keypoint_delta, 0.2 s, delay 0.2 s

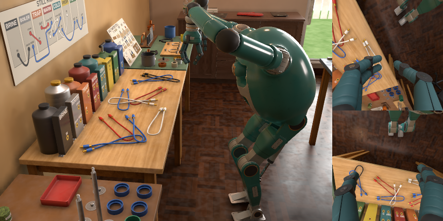R 177 520 1814, 0 100 0, 13 0 -99, 126, tips 0 -75 146, 12 74 147, -12 74 147. L 109 520 1537, -3 100 -4, 82 0 -57, 25, tips 0 22 145, 12 -21 146, -12 -21 146. Base. Camera 821, -1 45 89, 100 2 0

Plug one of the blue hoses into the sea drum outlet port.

R499500501500501499500500499 L499500501503501497496501502t500500500i500500500m500500500 B537471459
